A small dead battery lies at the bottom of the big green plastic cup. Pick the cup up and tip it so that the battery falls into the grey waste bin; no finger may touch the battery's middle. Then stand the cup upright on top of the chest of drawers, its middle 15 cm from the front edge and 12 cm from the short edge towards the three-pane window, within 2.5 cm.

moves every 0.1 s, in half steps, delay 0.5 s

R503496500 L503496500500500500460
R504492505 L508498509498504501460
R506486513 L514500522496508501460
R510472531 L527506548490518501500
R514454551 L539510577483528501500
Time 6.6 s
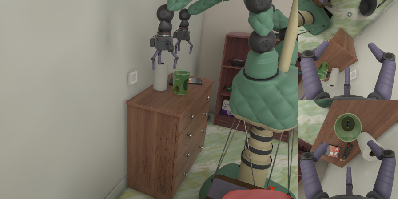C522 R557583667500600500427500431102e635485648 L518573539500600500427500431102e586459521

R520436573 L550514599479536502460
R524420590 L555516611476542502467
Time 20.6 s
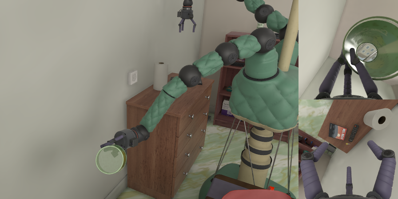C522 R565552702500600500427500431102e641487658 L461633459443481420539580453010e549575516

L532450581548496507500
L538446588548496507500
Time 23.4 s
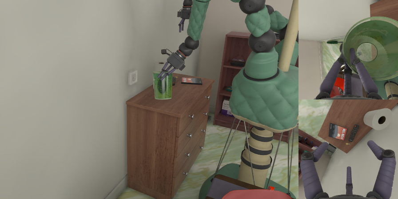C522 R565552702500600500427500431102e641487657 L520598578436576493512518598010e571472544

L517548530506500500500
L511528517
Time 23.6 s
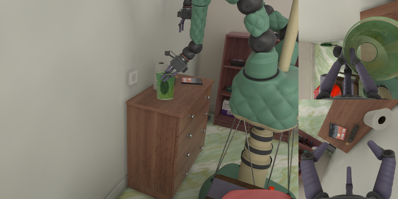C522 R565552702500600500427500431102e641487657 L524604587434575501510508599010e569476550

L506514508
L503504503
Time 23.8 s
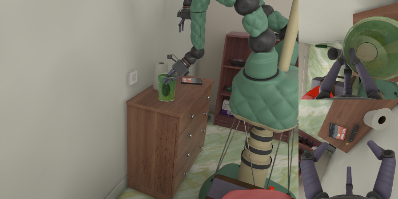C522 R565552702500600500427500431102e641487657 L527610593432573506510501600010e566482557

hold
hold
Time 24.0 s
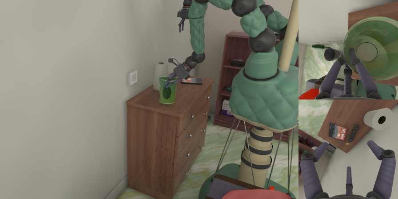C522 R565552702500600500427500431102e641487657 L529616597432573507510499600010e563489562

L503500500500500500540
L503500500500500500540
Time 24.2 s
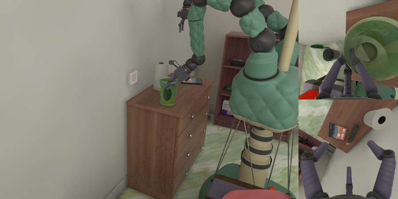C522 R565552702500600500427500431102e641487657 L530619599432573508510498600010e562492565

L503498500500500500540
L503498500500500500540
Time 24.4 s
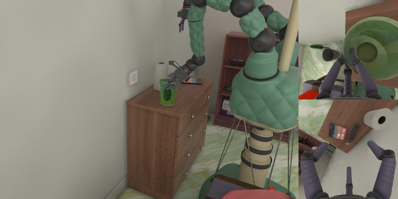C522 R565552702500600500427500431102e641487657 L530619599432573508510498599010e562493565

L503498500500500500540
L503496500500500500532
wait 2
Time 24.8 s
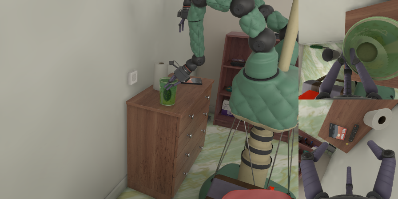C522 R565552702500600500427500431102e641487657 L530620599432573509510497599010e562493565

hold
L502488499
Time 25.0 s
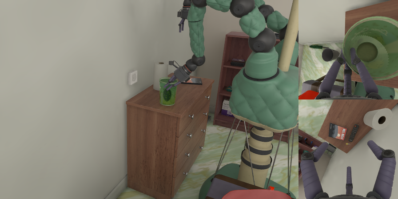C522 R565552702500600500427500431102e641487657 L530620599432573509510497599019e562493565

L504478499500500500540
L507456499500500500540
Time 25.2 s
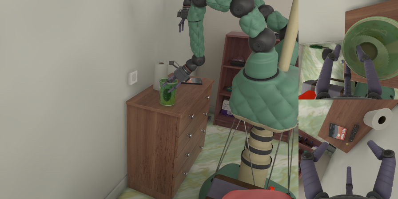C522 R565552702500600500427500431102e641487657 L530620599432573509510497599050e562493565

L512434498500500500540
L519408497500500500528
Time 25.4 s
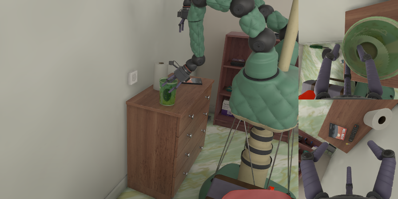C522 R565552702500600500427500431102e641487657 L530620599432573509510497599051e562493565

L523390496
L529390497
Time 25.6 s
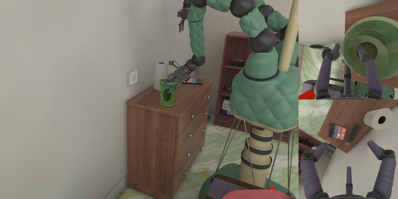C522 R565552702500600500427500431102e641487657 L530619599432573509510497599051e562493565

L529400497
L524426498
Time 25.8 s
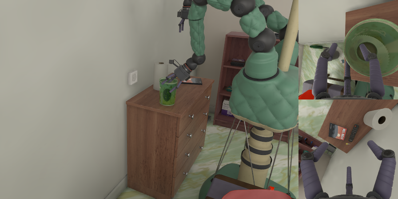C522 R565552702500600500427500431102e641487657 L530617599432573509510497599074e563490564

L516448497
L509474498
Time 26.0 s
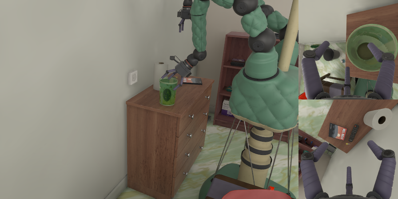C522 R565552702500600500427500431102e641487657 L531610599432573509510497599102e567484562

hold
L503494500
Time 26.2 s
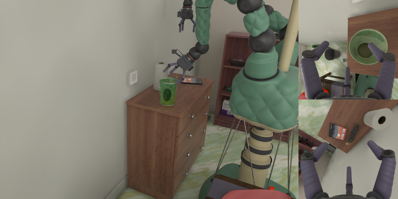C522 R565552702500600500427500431102e641487657 L533600598432573509510497599102e573475558

hold
hold
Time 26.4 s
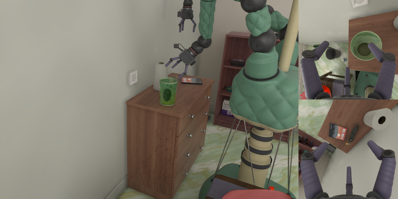C522 R566552702500600500427500431102e641487658 L536593598432573509510497599102e577470554

hold
hold
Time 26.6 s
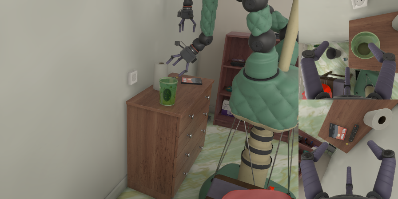C522 R565552702500600500427500431102e641487658 L537590598432573509510497599102e579468553

hold
hold
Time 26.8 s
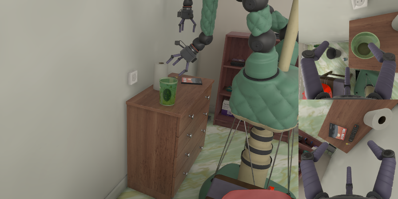C522 R565552702500600500427500431102e641487658 L537590598432573509510497599102e580467553

hold
hold
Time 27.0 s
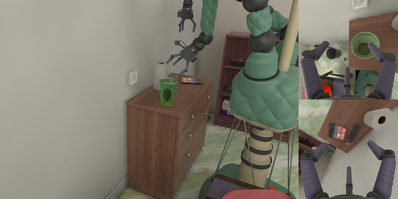C522 R565552702500600500427500431102e641487658 L537590598432573509510497599102e580467553

hold
hold
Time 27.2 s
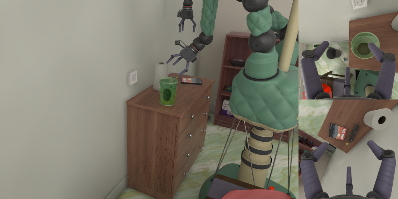C522 R565552702500600500427500431102e641487658 L537590598432573509510497599102e580467553

hold
hold
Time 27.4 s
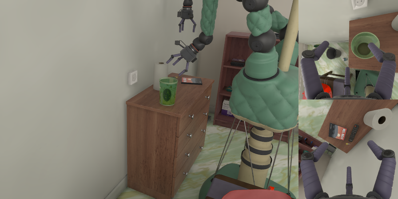C522 R565552702500600500427500431102e641487658 L537590598432573509510497599102e580467553

done
